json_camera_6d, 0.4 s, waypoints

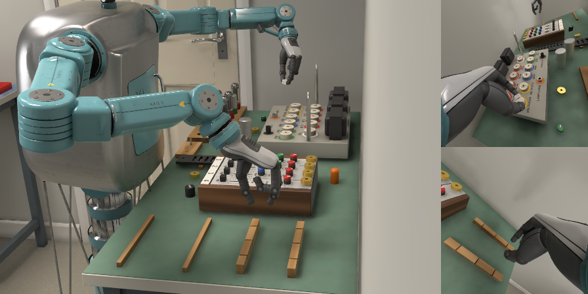R 79 101 1151, 6 93 36, 97 3 -23, 12, tips 15 28 124, 15 66 125, 6 44 75. L 217 -223 1925, -17 95 24, -45 -30 84, 9, tips 15 -30 124, 15 -63 125, 7 -45 63. Base. Camera 643, -6 -93 -36
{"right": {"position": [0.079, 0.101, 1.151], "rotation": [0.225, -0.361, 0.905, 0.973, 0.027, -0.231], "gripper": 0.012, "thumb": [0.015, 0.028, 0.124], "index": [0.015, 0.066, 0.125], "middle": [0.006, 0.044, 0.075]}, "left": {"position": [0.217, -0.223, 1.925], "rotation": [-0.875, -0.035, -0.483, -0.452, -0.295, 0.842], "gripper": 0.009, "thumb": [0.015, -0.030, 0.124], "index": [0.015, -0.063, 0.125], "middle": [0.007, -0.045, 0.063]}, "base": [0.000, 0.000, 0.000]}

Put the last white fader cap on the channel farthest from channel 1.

{"right": {"position": [0.079, 0.102, 1.151], "rotation": [0.225, -0.359, 0.906, 0.973, 0.025, -0.231], "gripper": 0.013, "thumb": [0.015, 0.028, 0.124], "index": [0.015, 0.067, 0.125], "middle": [0.006, 0.044, 0.075]}, "left": {"position": [0.206, -0.225, 1.885], "rotation": [-0.875, -0.032, -0.483, -0.453, -0.295, 0.841], "gripper": 0.000, "thumb": [0.016, -0.043, 0.120], "index": [0.017, -0.051, 0.122], "middle": [0.007, -0.045, 0.063]}, "base": [0.000, 0.000, 0.000]}
